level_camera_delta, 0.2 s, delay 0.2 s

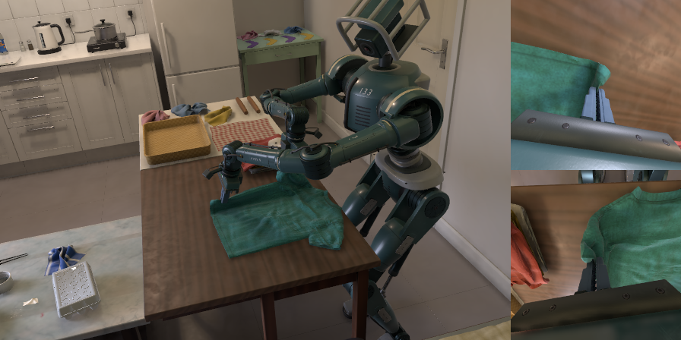R 64 773 1420, -15 99 8, 44 14 -89, 4. L -180 827 1326, -28 95 16, -27 -23 93, 4. Base. Camera 1656, -4 48 88, 100 9 0

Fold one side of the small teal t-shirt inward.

R513492457506521507502 L506497480517500504496 B500500500
